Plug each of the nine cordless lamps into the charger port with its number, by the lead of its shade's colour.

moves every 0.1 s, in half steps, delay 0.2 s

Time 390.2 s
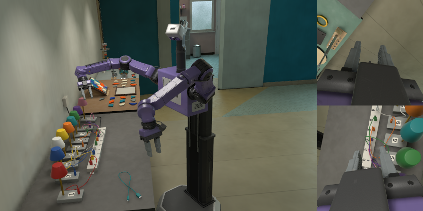C522 R363668717530577443409505459041e428617769 L484676533513598486581498559040e545589579

L502500499
L491506503495502498500
L479516505487502494500
L459530510476504487500
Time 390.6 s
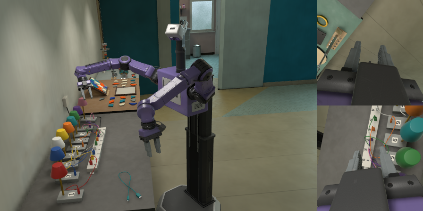C522 R364668717530577443409505459041e428617768 L485676533513598486581498559040e545589579

L445544513467504484500
L434558517464504481500
L429568520462504481500
L433578519463502479500
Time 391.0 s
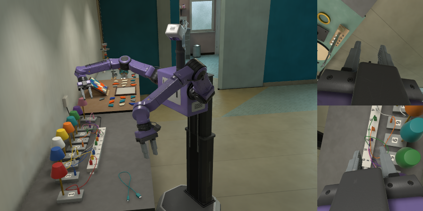C522 R364668717530577443409505459041e428617769 L478681534519594473582500558040e530589584

L438582517463500479500
L448586514464498476500
L455590511466498476500
L465598508468498475500
